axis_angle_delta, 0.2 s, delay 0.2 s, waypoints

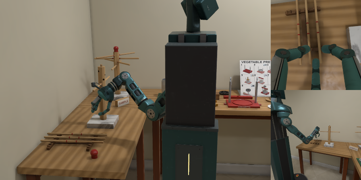R 206 539 172, -7 53 -85, 84 -42 -34, 32, tips 0 -24 152, 21 12 152, -21 12 153. Base. Camera -1475 -69 778, 94 21 -27, 21 -98 -3

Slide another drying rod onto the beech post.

position: -2.3 1.1 -1.6; rotation: -0.58 -0.60 0.55 9.1; gripper: 3.3; thumb: 0.0 0.0 0.0; index: 0.0 0.1 0.0; middle: 0.0 0.0 0.0
base: 0.0 0.0 0.0
